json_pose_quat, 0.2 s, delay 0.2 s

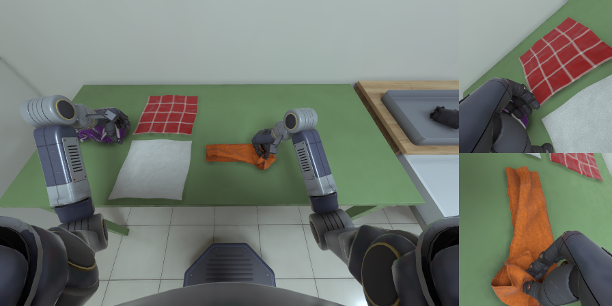R 483 -131 829, -12 -15 -98, 60 77 -19, 2, tips 16 34 125, 22 51 126, 7 52 127, -12 47 122, -28 49 109. L 508 374 932, 0 0 -100, -100 0 0, 52, tips 15 -14 124, 21 -80 125, 4 -80 125, -13 -81 122, -27 -83 109. Base. Head 0 56. Camera 104 1 1411, 56 0 -83, 0 -100 0
{"right": {"position": [0.483, -0.131, 0.829], "rotation": [0.031, -0.323, -0.941, 0.092], "gripper": 0.002, "thumb": [0.016, 0.034, 0.125], "index": [0.022, 0.051, 0.126], "middle": [0.007, 0.052, 0.127], "ring": [-0.012, 0.047, 0.122], "little": [-0.028, 0.049, 0.109]}, "left": {"position": [0.508, 0.374, 0.932], "rotation": [0.003, 0.706, -0.708, 0.000], "gripper": 0.052, "thumb": [0.015, -0.014, 0.124], "index": [0.021, -0.080, 0.125], "middle": [0.004, -0.080, 0.125], "ring": [-0.013, -0.081, 0.122], "little": [-0.027, -0.083, 0.109]}, "base": [0.000, 0.000, 0.000], "head": [-0.001, 0.978]}

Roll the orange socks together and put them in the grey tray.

{"right": {"position": [0.482, -0.133, 0.830], "rotation": [0.034, -0.323, -0.940, 0.100], "gripper": 0.000, "thumb": [0.020, 0.072, 0.107], "index": [0.019, 0.029, 0.115], "middle": [0.005, 0.039, 0.120], "ring": [-0.013, 0.047, 0.122], "little": [-0.028, 0.050, 0.109]}, "left": {"thumb": [0.015, -0.013, 0.124], "index": [0.021, -0.081, 0.124], "middle": [0.004, -0.081, 0.125], "ring": [-0.013, -0.081, 0.121]}}
